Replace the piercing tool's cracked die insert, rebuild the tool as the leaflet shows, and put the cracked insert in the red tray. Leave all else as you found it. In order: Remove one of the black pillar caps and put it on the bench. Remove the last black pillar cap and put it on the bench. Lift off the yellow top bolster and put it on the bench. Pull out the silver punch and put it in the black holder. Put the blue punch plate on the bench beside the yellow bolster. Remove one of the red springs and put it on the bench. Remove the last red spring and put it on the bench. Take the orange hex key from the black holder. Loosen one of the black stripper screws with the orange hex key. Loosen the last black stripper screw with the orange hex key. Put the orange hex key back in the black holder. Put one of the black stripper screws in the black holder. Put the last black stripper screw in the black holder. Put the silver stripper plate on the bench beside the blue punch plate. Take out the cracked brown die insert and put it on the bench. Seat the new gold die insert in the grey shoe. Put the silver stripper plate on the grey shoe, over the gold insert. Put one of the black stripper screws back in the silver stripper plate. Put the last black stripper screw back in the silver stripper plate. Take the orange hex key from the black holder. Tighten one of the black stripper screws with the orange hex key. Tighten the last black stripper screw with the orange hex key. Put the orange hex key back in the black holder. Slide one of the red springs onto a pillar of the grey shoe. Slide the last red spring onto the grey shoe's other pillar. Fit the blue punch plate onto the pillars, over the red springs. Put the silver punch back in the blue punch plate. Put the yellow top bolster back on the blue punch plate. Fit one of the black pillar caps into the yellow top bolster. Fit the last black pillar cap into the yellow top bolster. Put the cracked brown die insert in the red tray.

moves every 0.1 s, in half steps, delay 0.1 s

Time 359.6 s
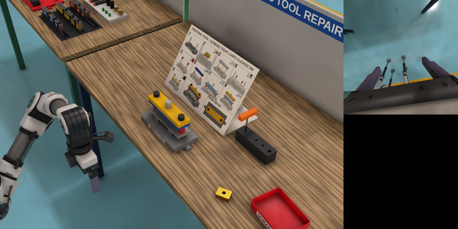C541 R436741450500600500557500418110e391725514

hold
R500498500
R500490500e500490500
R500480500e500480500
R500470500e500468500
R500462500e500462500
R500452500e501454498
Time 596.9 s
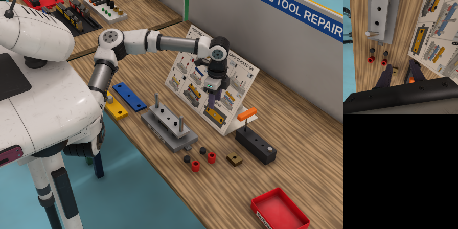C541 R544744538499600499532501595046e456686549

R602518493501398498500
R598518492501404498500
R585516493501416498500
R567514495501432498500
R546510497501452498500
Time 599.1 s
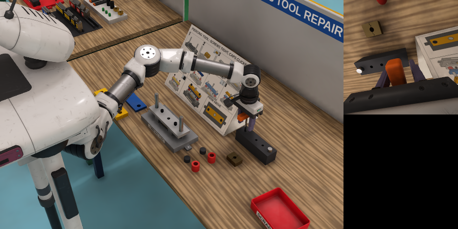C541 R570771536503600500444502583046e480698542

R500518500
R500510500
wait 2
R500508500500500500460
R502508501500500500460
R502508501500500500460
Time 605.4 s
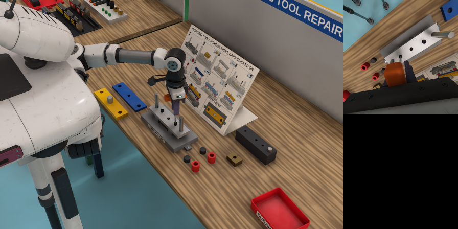C541 R503754541500600501487499599021e415703555

R497504501501618503500
R497504501501618503500
R497504501501618503500
R497504501501618503500
R497504501501618503500e496494499
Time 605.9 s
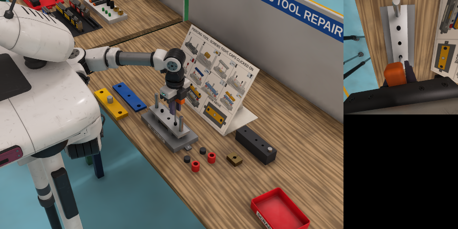C541 R503754541501600501585499553021e415709556

R497504501502618501500e492484497
R497504501502618501500
R497504501501618503500
R497504501501618503500
R497504501501618503500
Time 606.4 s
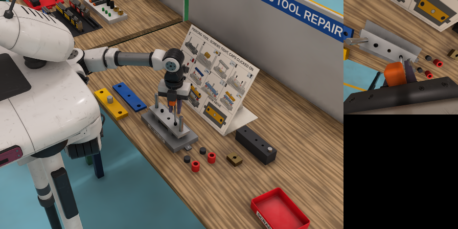C541 R503755541502600501593498463021e414709556

R497504501501616503500e501486498
R497504501501606503500
R497504501501590503500
R497502501501556503500
hold
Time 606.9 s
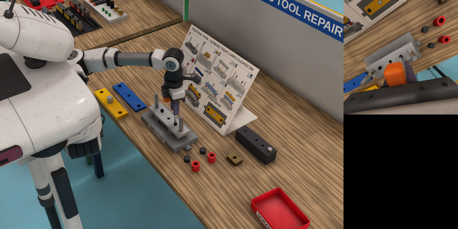C541 R503755541502600500519500402021e414710556

hold
hold
R497486501
R497472501501494503500
R498472499501466503500
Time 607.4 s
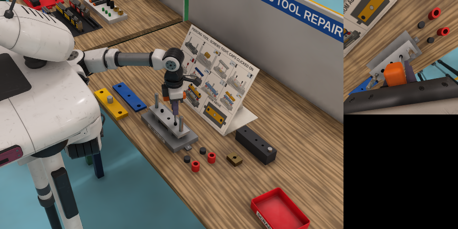C541 R502753541502600500515500401021e414708556

R499484497500432500500
R501492498498402499500
R500492500498388499500
R500490500500382500500
R501490498500380500500
